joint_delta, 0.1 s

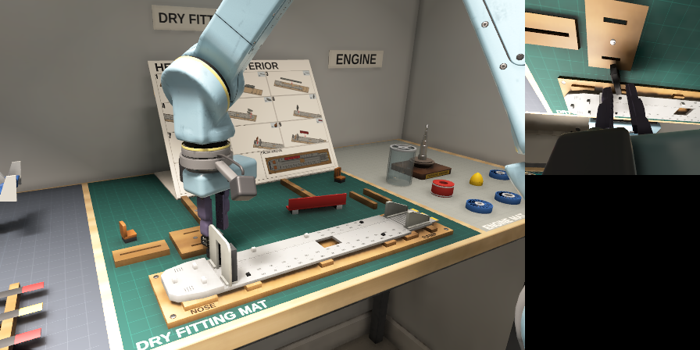R joints 1 26 27 119 -30 46 6, 458 148 54, 0 0 -100, 34 -94 0, 18. Torso joints 431. Camera 15 300 287, 84 -44 -32, -47 -88 1

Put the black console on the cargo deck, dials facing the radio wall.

R495503496504494489507500
